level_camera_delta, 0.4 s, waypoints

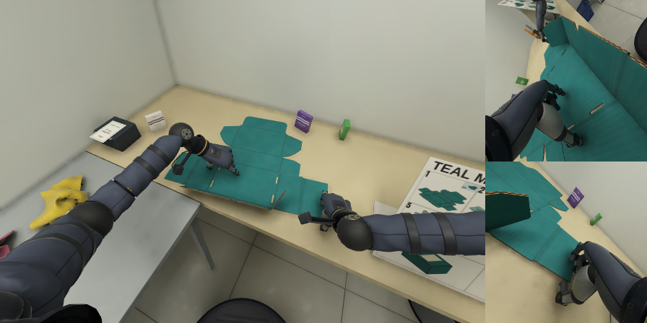R 254 601 300, 3 99 14, 22 -14 97, 28, tips 16 17 107, 16 77 108, 6 44 74, -10 40 66, -21 39 60. L -68 589 469, 9 95 28, -96 1 27, 67, tips 16 10 123, 15 -99 125, 6 -44 74, -10 -40 66, -21 -39 60. Base. Head 6 49. Camera 604, 0 75 66, 100 0 0

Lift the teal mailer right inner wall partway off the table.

R503501512500500500501t500500500i500500500m500500500l500500500 L497518498498501502485t503497501i505508502m500500500r500500500l500500500 B500500500 E499499
